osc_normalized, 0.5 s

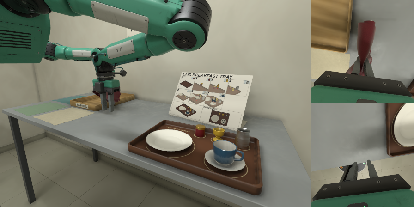R 290 -245 142, 0 -1 -100, -1 -100 1, 30. L 567 48 165, 0 0 -100, 1 -100 0, 12. Base. Camera -179 -753 335, 84 49 -25, 51 -86 0

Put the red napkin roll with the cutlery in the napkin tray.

[-0.002, 0.000, 0.001, 0.000, 0.000, 0.000, 0.45, -0.002, 0.000, 0.001, 0.000, 0.000, 0.000, 0.83, 0.029, 0.874, -0.004]
